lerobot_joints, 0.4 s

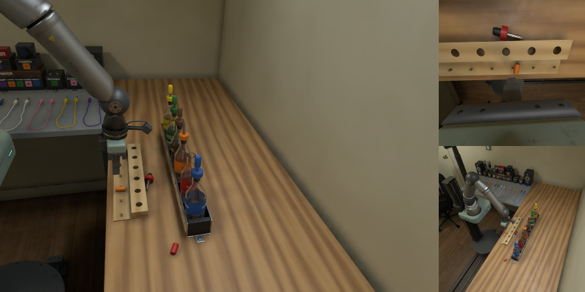R joints 17 29 12 118 -11 38 -1, 465 -52 76, -7 -1 -100, 7 -100 0, 0. Torso joints 511. Base. Camera 516 -839 655, 27 80 -53, 96 -27 9
{"j1.pos": 16.8, "j2.pos": 28.9, "j3.pos": 12.2, "j4.pos": 118.1, "j5.pos": -10.8, "j6.pos": 38.3, "j7.pos": -1.0, "grip.pos": 0, "t1.pos": 511.5, "forward.pos": 0.0, "left.pos": 0.0, "turn_left.pos": 0.0}

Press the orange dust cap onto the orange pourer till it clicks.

{"j1.pos": 17.2, "j2.pos": 32.5, "j3.pos": 14.2, "j4.pos": 111.3, "j5.pos": -13.5, "j6.pos": 47.8, "j7.pos": -3.9, "grip.pos": 30, "t1.pos": 511.5, "forward.pos": 0.0, "left.pos": -0.1, "turn_left.pos": 0.0}
